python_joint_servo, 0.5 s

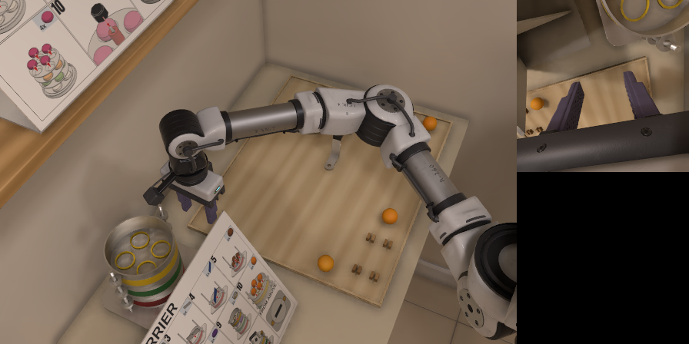R joints 40 101 -82 89 -80 98 -40, 790 48 1074, 1 0 -100, 100 0 1, 50. Torso joints 686. Base. Camera 329 495 1954, 36 -52 -78, -85 -52 -5
arm.servo_j([0.704, 1.764, -1.433, 1.548, -1.390, 1.704, -0.698])
arm.gripper.move(0.050)
torso.move(0.686)
base.move(0.000, 0.000, 0.000)

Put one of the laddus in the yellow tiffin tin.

arm.servo_j([1.083, 1.713, -1.386, 1.999, -1.371, 1.679, -0.453])
torso.move(0.687)
